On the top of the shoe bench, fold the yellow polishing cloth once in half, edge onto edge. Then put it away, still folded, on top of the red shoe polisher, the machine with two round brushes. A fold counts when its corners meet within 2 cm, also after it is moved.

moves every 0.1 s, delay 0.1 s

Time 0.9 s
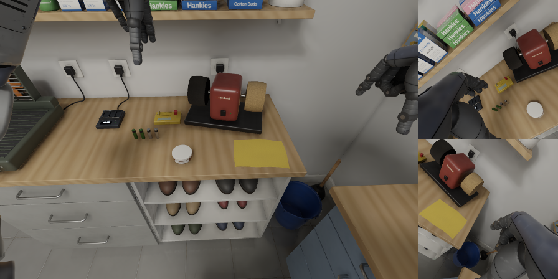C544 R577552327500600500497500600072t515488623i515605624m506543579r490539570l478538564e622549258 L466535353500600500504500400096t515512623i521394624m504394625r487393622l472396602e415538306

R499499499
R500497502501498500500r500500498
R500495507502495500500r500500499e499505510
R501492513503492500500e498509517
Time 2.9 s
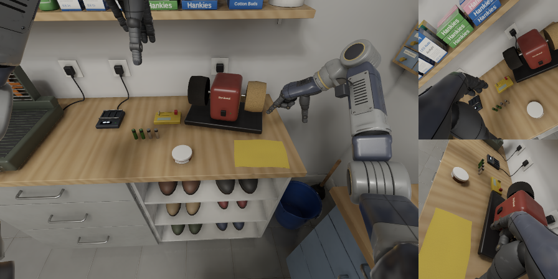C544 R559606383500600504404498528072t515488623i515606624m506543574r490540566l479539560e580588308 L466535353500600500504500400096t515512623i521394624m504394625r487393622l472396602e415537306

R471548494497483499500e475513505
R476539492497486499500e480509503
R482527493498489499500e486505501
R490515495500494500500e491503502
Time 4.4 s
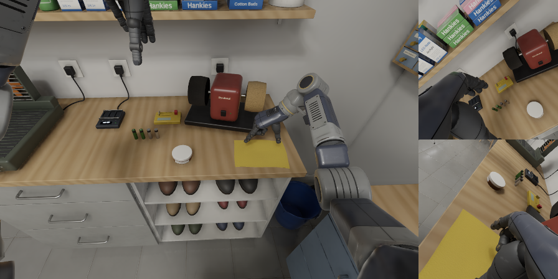C544 R547626380501600500400501504072t515488623i515606624m506543574r490540566l479539560e570595309 L466535353500600500504500400096t515512623i521394624m504394625r487393622l472396602e415538306

R500511499
R501522499
R501524499
R501520499
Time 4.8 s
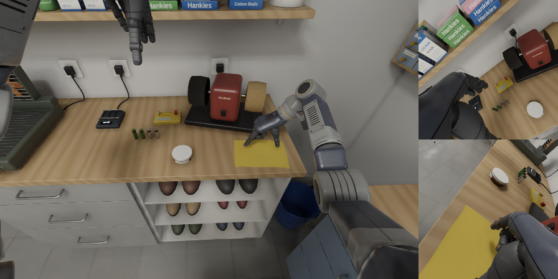C544 R547634380501600500400501504072t515488623i515606624m506543574r490540566l479539560e570597308 L466535353500600500504500400096t515512623i521394624m504394625r487393622l472396602e415537306

R500515499
R500511499
R500510499
R500509498
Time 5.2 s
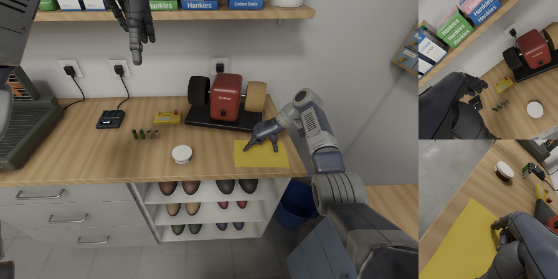C544 R548640380501600500400501504072t515488623i515606624m506543574r490540566l479539560e569598308 L466535353500600500504500400096t515512623i521394624m504394625r487393622l472396602e415538306

R499505498
hold
hold
R499503498499505500500
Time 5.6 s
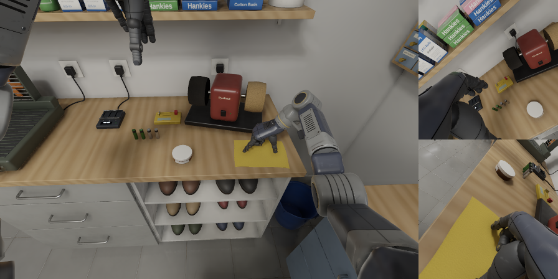C544 R547640380500600500400500504072t515487623i515605624m506543574r490540566l479539560e569598308 L466535353500600500504500400096t515512623i521394624m504394625r487393622l472396602e415538306

R497502496499510500500
R496502494500513499500
R495502493500516499500t502502501
R495502493500518500500i500501500
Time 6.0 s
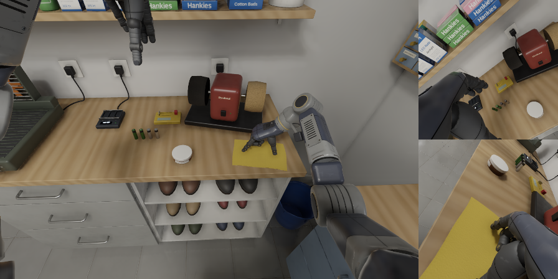C544 R546640379501600500403500522072t514487623i515605624m506543574r490540566l479539560e569606302 L466535353500600500504500400096t515512623i521394624m504394625r487393622l472396602e415538306

R494502494500519500500
R494502494499519500500
R494502494499519500500t502501501
R494502494500519500500
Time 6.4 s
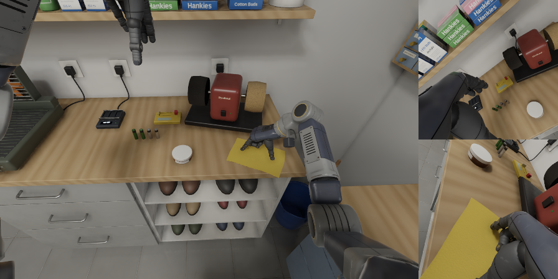C544 R543640377500600500413500549072t514487623i516605624m506543574r490540566l479539560e568615295 L466535353500600500504500400096t515512623i521394624m504394625r487393622l472396602e415538306

R494502493500519500500t503501500i499502499
R495502493499519500500t503502501
R494502494499519500500
R494502495500519500500
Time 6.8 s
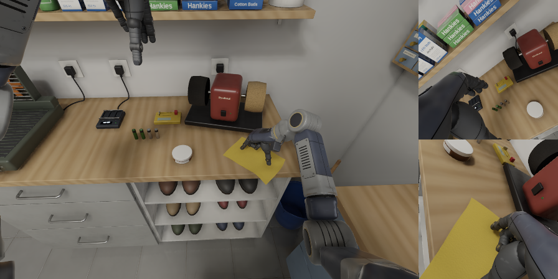C544 R541640375500600500430500571072t515488623i515605624m506543574r490540566l479539560e565621289 L466535353500600500504500400096t515512623i521394624m504394625r487393622l472396602e415538306

R494502496500519499500
R494502497499519499500i500503499
R494502497500519500500
R495503498500519500500
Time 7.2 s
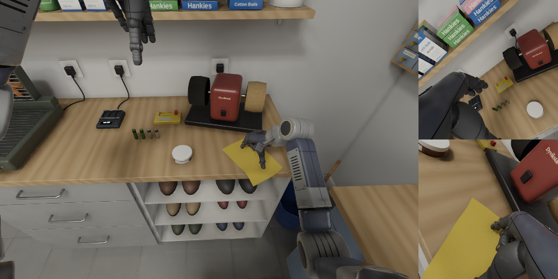C544 R539640374500600500453500588072t515488623i515606623m506543574r490540566l479539560e561625285 L466535353500600500504500400096t515512623i521394624m504394625r487393622l472396602e415538306

R494502499500519500500
R494502500500519500500
R494502501500519500500
R494502502500518500500
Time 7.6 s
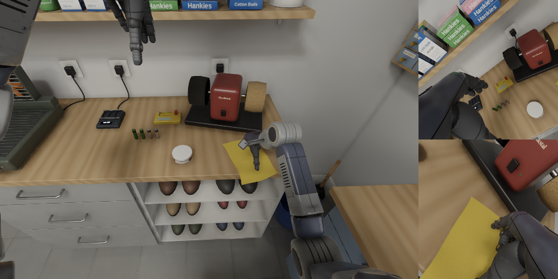C544 R536640374501600500479501598072t515488623i515607623m506543574r490540566l479539560e558626283 L466535353500600500504500400096t515512623i521394624m504394625r487393622l472396602e415538306

R494502502500517500500i500499500
R496502502500514500500e497499502
R497501501500510500500e499499502
R499497500500506500500
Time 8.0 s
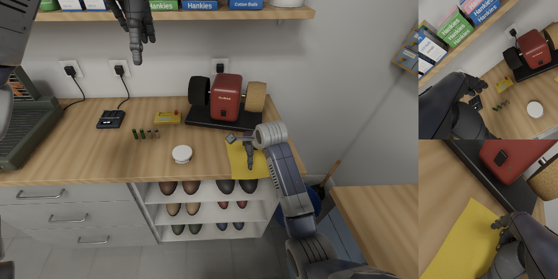C544 R534640375500600499497501600072t515488623i515606623m506543574r490540566l479539560e556626284 L466535353500600500504500400096t515512623i521394624m504394625r487393622l472396602e415538306

R500492499
R500484499t501500500
R500480499t499499500
R500486499
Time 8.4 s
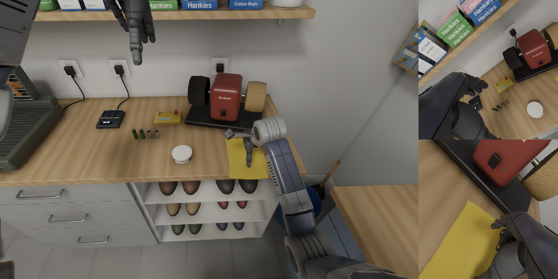C544 R534634375500600499501501600071t517489623i515606623m506543574r490540566l479539560e556624286 L466535353500600500504500400096t515512623i521394624m504394625r487393622l472396602e415537306

Rt498499500
R500499499
hold
hold
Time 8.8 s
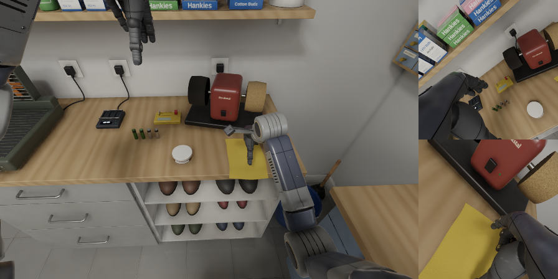C544 R534633375500600499501501600072t515488623i515606623m506543574r490540566l479539560e556624287 L466535353500600500504500400096t515512623i521394624m504394625r487393622l472396602e415537306

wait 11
R500499492504500500500t500512501i500486502
R501498484509499501500t500517501i500481502
R501497477513499501500t500515501i500483501
R501496471516499500500t500513500i500487500
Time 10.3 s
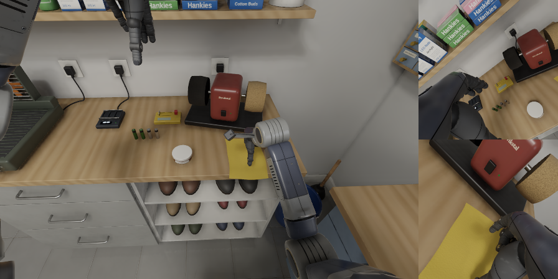C544 R534633371500600509500491600051t515501624i515590625m506543574r490540566l479539560e556629277 L466535353500600500504500400096t515512623i521394624m504394625r487393622l472396602e415537306

R500496469517499500500t500514500i500489500
R500497469518499500500t500509500i500492500m500500499r500500499l500500499
R500498469518499500500t500501500i500498500m500501500r500501500l501500500
R501498469518500501500t500502500i500498500r500500501
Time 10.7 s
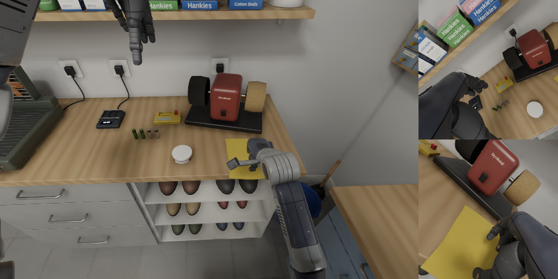C544 R534631359499594535498465594031t515515624i515578625m506543574r490540566l478539559e553637251 L466535353500600500504500400096t515512623i521394624m504394625r487393622l472396602e415538306

R501498470518500501500t500508499i500491499m500500499r500500499l500500499
R501499471517499500500t501520497i502479496m500500497r500500497l500500497
R501504477517499500500t500502500i500498500m500500501r499500500l500500501
R501511484518500500500t499494501i499509501m500500502r500500501l500500501
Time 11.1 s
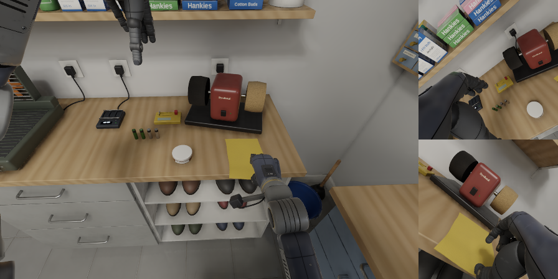C544 R535630347499581559498441581013t516526623i516564623m506544572r490540564l479539558e547633222 L466535353500600500504500400096t515512623i521394624m504394625r487393622l472396602e415538306

R500517490518500501500m500500502r500500502
R500520494518500501500
R500521496519500501500
R499520497519499501500
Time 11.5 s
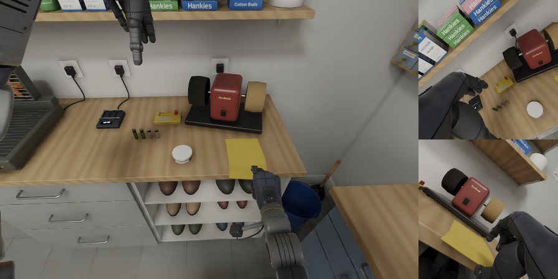C544 R535637344498562578499422562028t514517624i515577625m506544574r490540566l479539559e539627210 L466535354500600500504500400096t515512623i521394624m504394625r487393622l472396602e415538306

R499517500516499500500
R500513506513500500500
R501507513508500501500
R500501518
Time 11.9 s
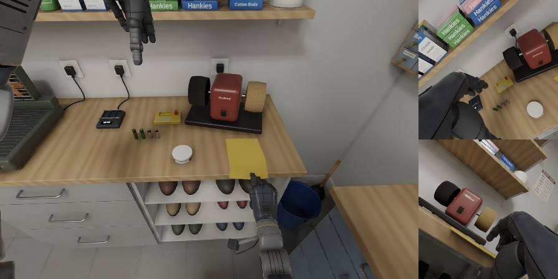C544 R534644346498544590499410544028t514517624i515577625m506544574r490540566l479539559e536629215 L466535354500600500504500400096t515512623i521394624m504394625r487393622l472396602e415538306

R499498520
R499498517500500500500
R500499509
R500499502
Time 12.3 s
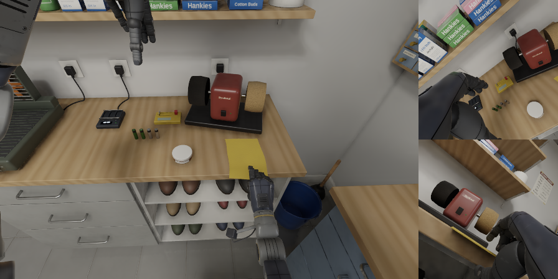C544 R534644354497542591499409542028t514517624i515577625m506544574r490540566l479539559e538632222 L466535353500600500504500400096t515512623i521394624m504394625r487393622l472396602e415538306

hold
hold
R501498498t501506500i500497500
Rt501507500i500496500
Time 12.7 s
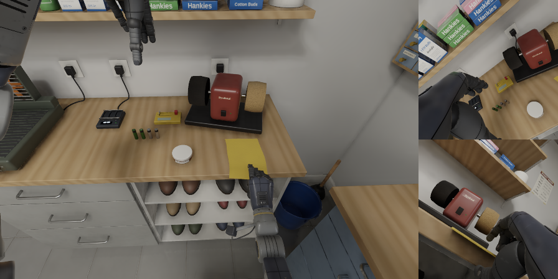C544 R534643355497542591499409542028t514517624i515577625m506544574r490540566l479539559e538632222 L466535353500600500504500400096t515512623i521394624m504394625r487393622l472396602e415538306

R500498498i500496500
R500497497t500505500i500496500
R500497497t500504500i500496500
R500497497t500504500
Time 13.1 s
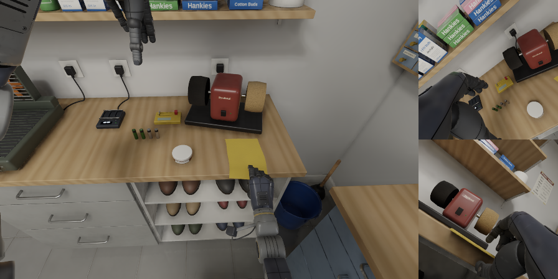C544 R534643354497542590499409542019t515524624i515573625m506544574r490540566l479539559e538632221 L466535353500600500504500400096t515512623i521394624m504394625r487393622l472396602e415538306

R500497497t500504500i500496500
R500497497t500504500
Rt500504500i500496500
R501497498t500504500i500496500
